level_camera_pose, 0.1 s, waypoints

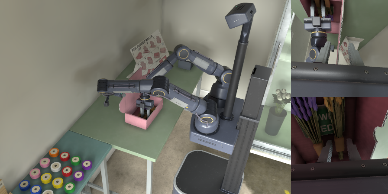R 12 1372 1556, 3 96 -28, 88 -16 -45, 32. L -141 1146 1504, 35 71 62, -89 3 46, 39. Base. Camera 1408, 1 61 79, 100 -1 0
R503843639503596472588484455032 L465786626535571562411503546039 B500500500

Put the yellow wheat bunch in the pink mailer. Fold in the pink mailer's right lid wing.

R504828639503596472588485455032 L465786626534571561411503545039
